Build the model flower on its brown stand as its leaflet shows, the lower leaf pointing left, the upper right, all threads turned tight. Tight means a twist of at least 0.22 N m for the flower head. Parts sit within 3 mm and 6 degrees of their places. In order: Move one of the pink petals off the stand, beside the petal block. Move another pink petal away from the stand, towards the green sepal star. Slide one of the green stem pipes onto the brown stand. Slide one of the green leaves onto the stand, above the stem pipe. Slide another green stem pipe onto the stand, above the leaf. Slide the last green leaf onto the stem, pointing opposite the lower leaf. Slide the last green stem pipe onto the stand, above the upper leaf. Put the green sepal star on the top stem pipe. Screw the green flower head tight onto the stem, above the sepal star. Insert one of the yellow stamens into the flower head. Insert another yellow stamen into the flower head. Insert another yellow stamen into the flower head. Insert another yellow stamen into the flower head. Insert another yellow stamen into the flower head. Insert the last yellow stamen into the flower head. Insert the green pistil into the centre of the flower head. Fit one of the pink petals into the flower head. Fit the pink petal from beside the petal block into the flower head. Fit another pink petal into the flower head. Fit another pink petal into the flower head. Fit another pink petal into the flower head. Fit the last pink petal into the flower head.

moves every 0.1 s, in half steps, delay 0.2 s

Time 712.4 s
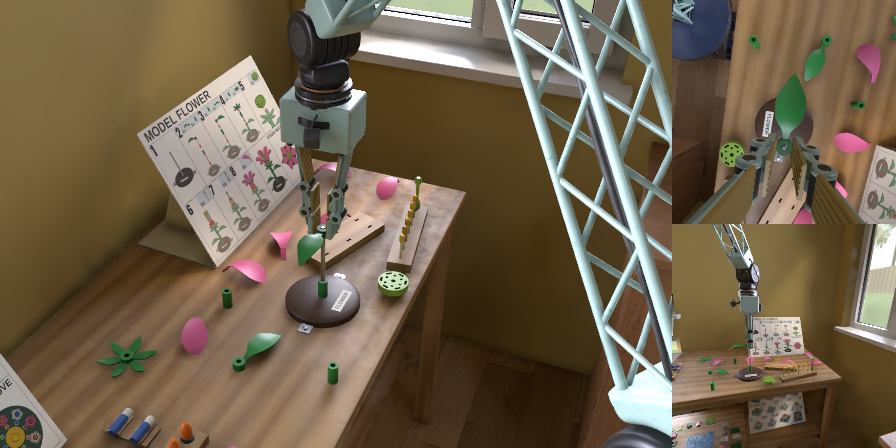C534 R497695531500600500407500536020e541530459

R500586500
R500572498
R500542498
R500520500
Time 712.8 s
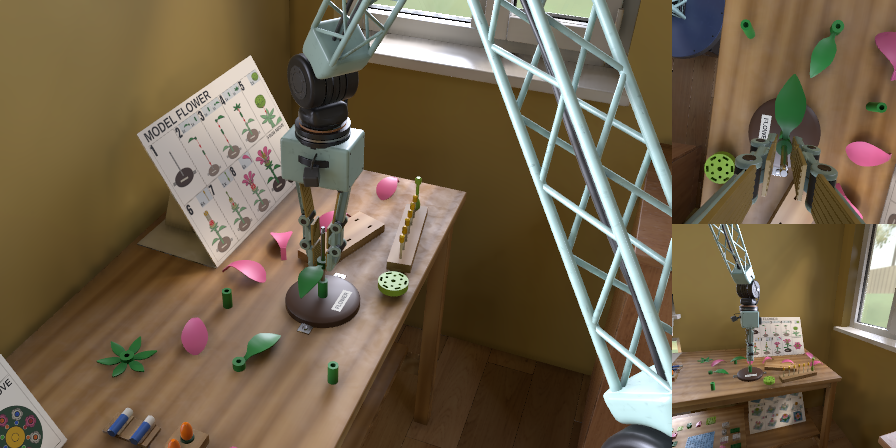C534 R497711531500600499407501536020e536537467

R500504500
hold
hold
hold
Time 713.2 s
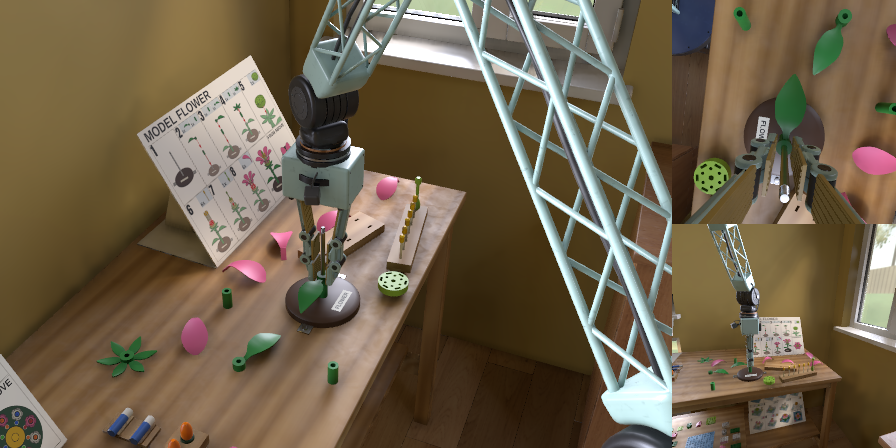C534 R497717531500600500407500536020e535539469

R500500500500500500519
hold
hold
hold
hold
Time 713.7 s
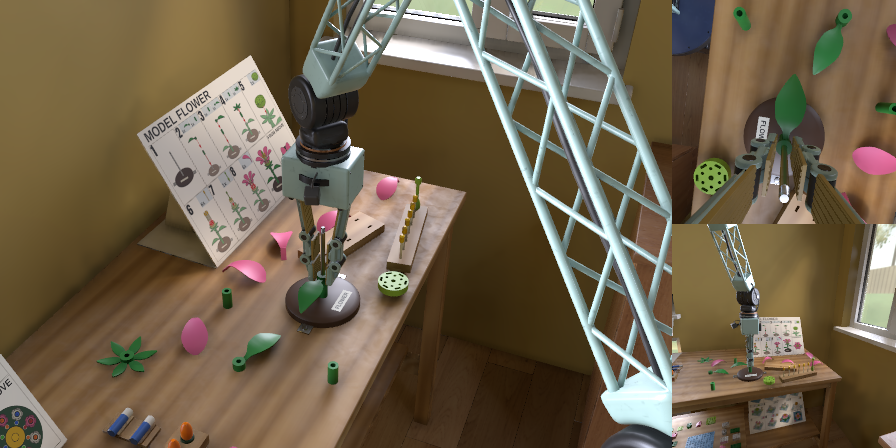C534 R497717531500600500407500536030e535539469

hold
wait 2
R500472500
R500440500
R500402500
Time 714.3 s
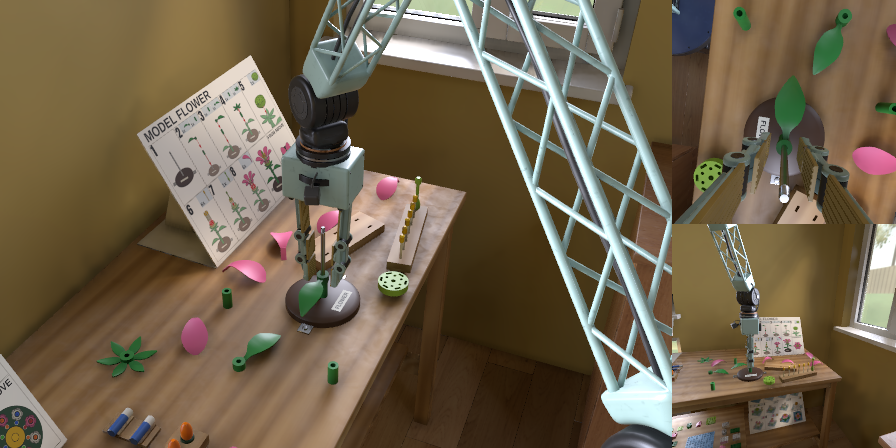C534 R497717531500600500407500536040e535539469

R500386500
R500372500
R492376498
R456416497498508500500
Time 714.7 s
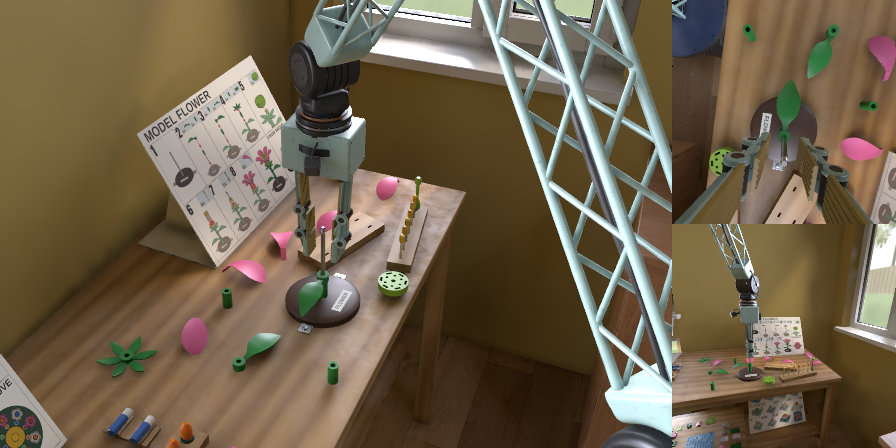C534 R497697531500600501407499536040e542528457

R413466495498516500500
R385518494496522497500
R377544492498524498500
R381560493500522500500
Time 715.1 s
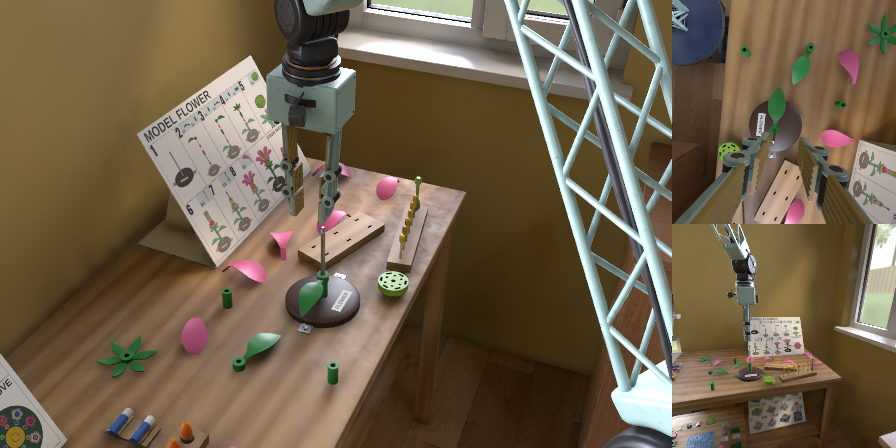C534 R486682531499600501410499543040e537527453

R391566493500520502500
R409576494501516504500
R427586496501514504500
R452590497501508504500
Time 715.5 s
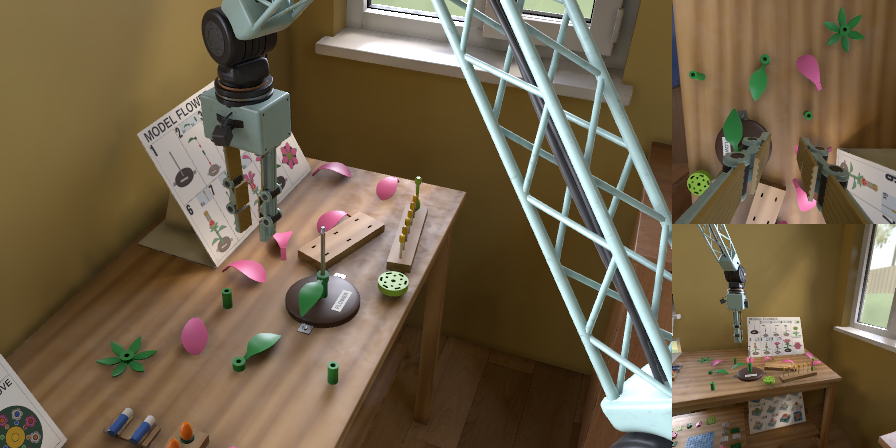C534 R463694529502600499417502556040e520539459

R469588500501506504500
R486578499
R494564499
R498540500
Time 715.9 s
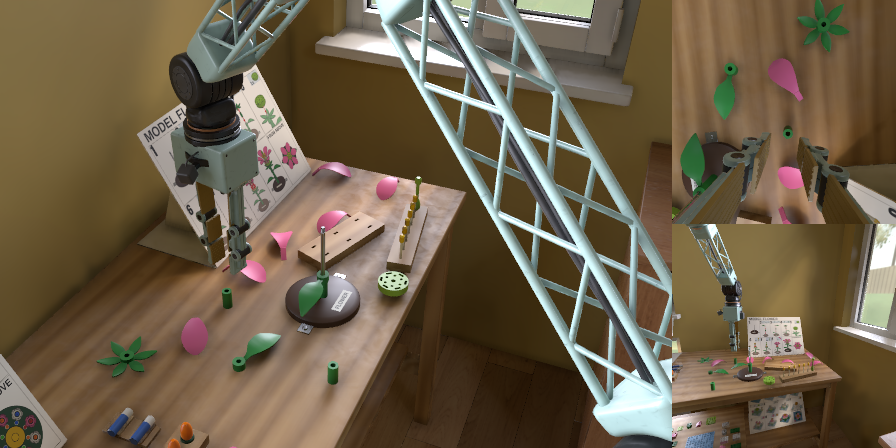C534 R453711528502600499421502561040e511550464

hold
hold
hold
R500520500
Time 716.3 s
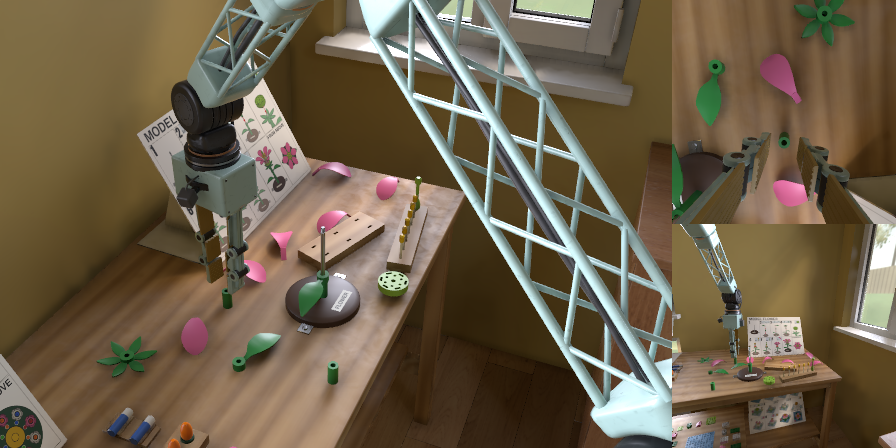C534 R453718528501600500421501561040e510552466

R500538500
R500550502
R500542500
R500528500
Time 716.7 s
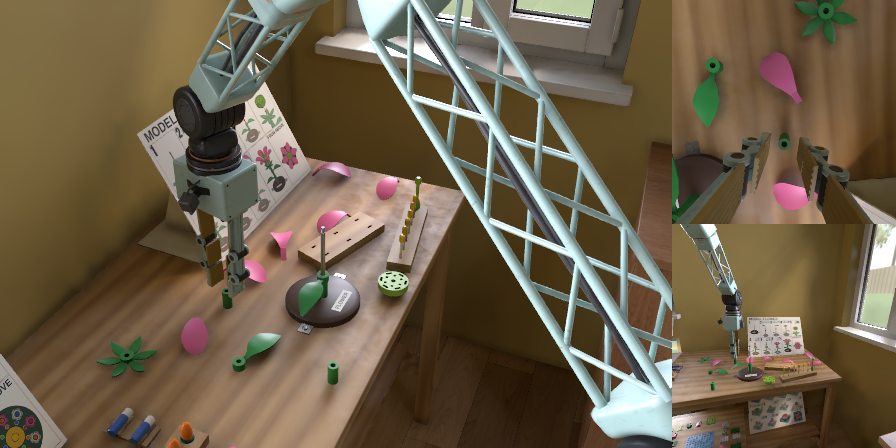C534 R453723528501600500421501561040e508555468

R500516500
hold
hold
hold
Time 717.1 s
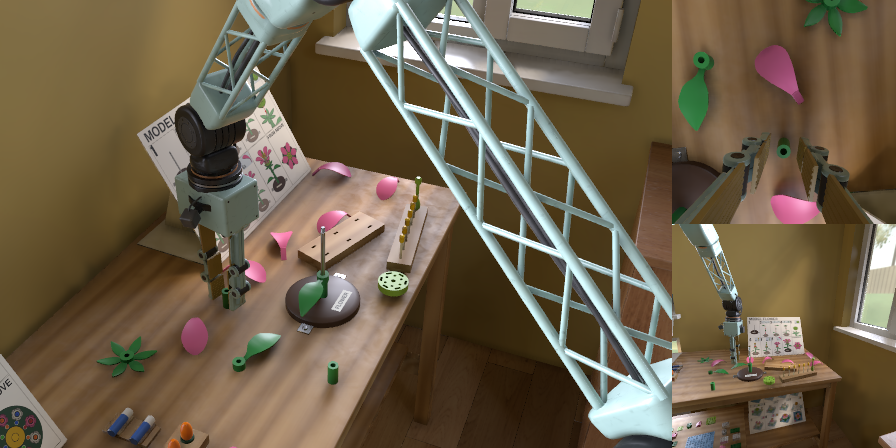C534 R453728529500600500421500561040e506557469

R500500500500500500470
hold
hold
hold
hold
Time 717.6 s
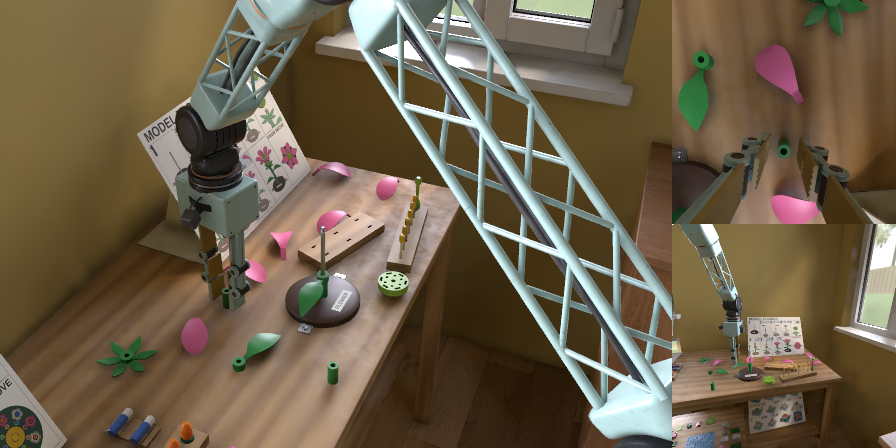C534 R453728529500600500421500561031e507557469

hold
hold
R500500500500500500493
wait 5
R502474500
R504446501
